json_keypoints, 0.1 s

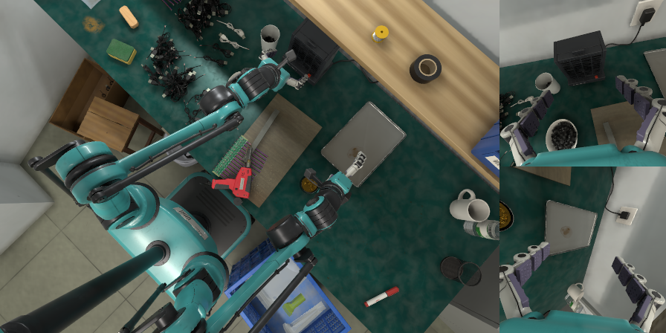R 627 -250 206, 74 0 -67, 67 0 74, 116. L 735 106 223, 72 4 -69, 6 -100 0, 116. Camera 341 -92 1099, 8 7 -99, 70 -72 0
{"right": {"points": [537.9, -249.6, 286.9, 581.4, -249.5, 156.1, 672.3, -249.7, 256.7]}, "left": {"points": [648.5, 100.8, 306.5, 738.9, 37.9, 223.5, 731.2, 173.4, 223.4]}}

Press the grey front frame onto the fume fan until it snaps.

{"done": true}
